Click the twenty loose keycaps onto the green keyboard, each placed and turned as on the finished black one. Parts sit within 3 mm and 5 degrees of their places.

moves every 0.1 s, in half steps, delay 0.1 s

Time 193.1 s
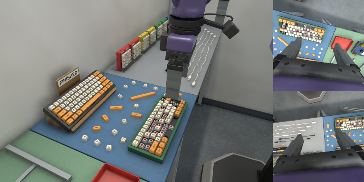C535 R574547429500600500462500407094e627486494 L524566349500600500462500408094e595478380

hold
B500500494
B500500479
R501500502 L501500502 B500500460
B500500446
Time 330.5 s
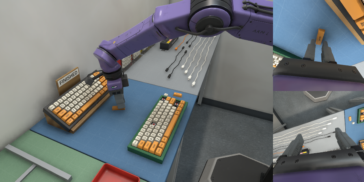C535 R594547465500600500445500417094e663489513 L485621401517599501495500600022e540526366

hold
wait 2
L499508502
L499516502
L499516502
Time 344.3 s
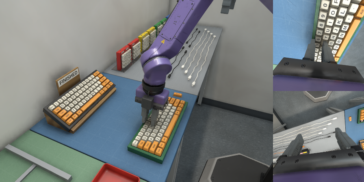C535 R595547465499600500445500417094e663489513 L511618373495600499589504455022e562498394

L504472515501538502500
L512474530498570501500
L521486546497602503500e518476489
L523494554497620503500
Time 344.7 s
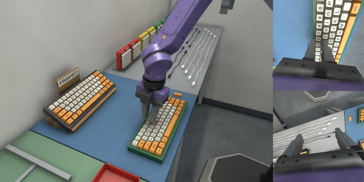C535 R594547465500600500445500417094e663489513 L511614376495600500579504438022e565494393

L524500560497630503500
L527500561497634503500
L533500564497636505500
L538498564499636504500
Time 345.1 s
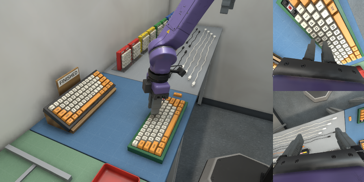C535 R594547465500600500445500417094e663489513 L515614386493600502513503401022e567490389

L542498563501636504500
L541498562501636504500
L543500559503634503500
L546500556503634503500e492496469
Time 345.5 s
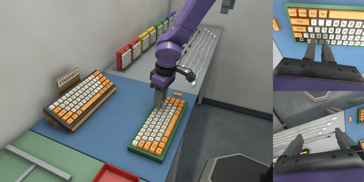C535 R595547465500600500445500417094e663489513 L522614396494600507443502418022e567487382

L547500552503634503500
L550500549502634501500
L550500547504634501500
L549500543504634499500
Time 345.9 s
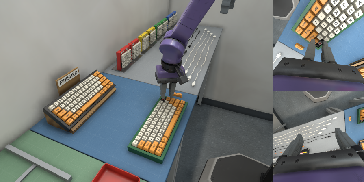C535 R594547465500600500445500417094e663489513 L531614407501599511400501498022e565487377

L546500540504636499500
L545500538504636499500
L543500536503634497500
L540500535503632495500e473528493
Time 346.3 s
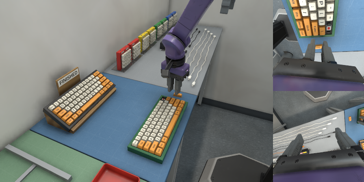C535 R594547465500600500445500417094e663489513 L539614414510599508432501574022e561489372

L535506532501632496500
L532518529501626496500
L525536522501598498500
L516552514501566498500
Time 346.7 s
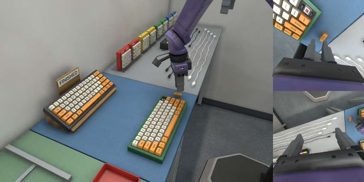C535 R594547465500600500445500417094e663489513 L545614420516599500498501600022e556495372

L508550508501532498500
L503536503
L500518500
hold
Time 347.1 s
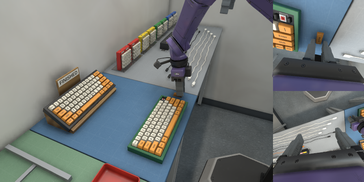C535 R594547465500600500445500417094e663489513 L548623422516598494537500593022e552502376

hold
L500500500
hold
L500500500500500500489
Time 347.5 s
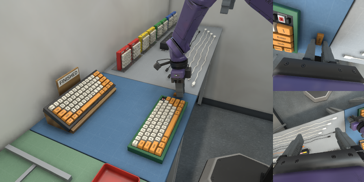C535 R594547465500600500445500417094e663489513 L548624422516598494537500593022e552503376

hold
L500498500
L498488499500494500500
L495474497500484500500
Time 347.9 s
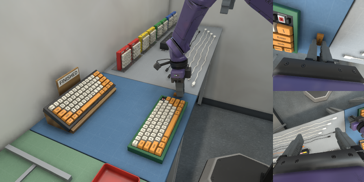C535 R594547465500600500445500417094e663489513 L548624422516598494537500593014e552503376

L485456491500460500500
L475444484500432500500
L461450477500402500500
L451466472500382500500
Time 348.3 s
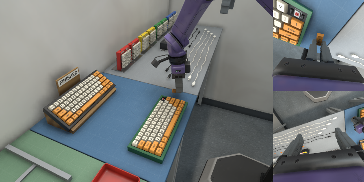C535 R594547465500600500445500417094e663489513 L546617421517599498516500599014e554498372

L442486470499370498500
L438498469500370500500
L443506472500382500500
L452508474498402501500
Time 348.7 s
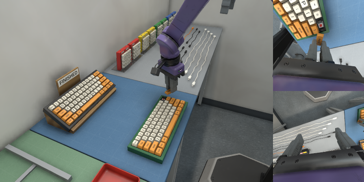C535 R594547465500600500445500417094e663489513 L535613415513598512436500577014e557493367

L466508482500432500500
L480506489500462500500
L493504496500484500500
hold
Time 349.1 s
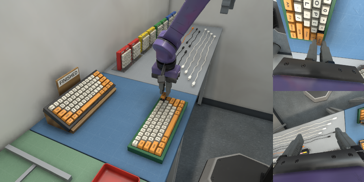C535 R594547465500600500445500417094e663489513 L529614412508598516411500545014e558492368

hold
L500500500
hold
L500502500
L500510500
L500516500
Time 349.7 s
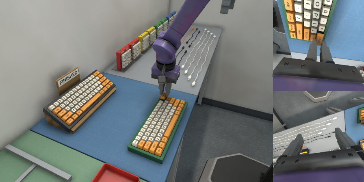C535 R594547465500600500445500417094e663489513 L529615412508598516410500544014e558492368

L499518498
L500512500
L500506500
L500502500
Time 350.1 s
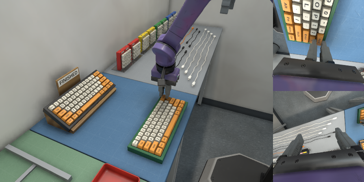C535 R594547465500600500445500417094e663489513 L529617412508598516410500544014e557494369

hold
hold
L500502500500500500510
L500502500501500502508
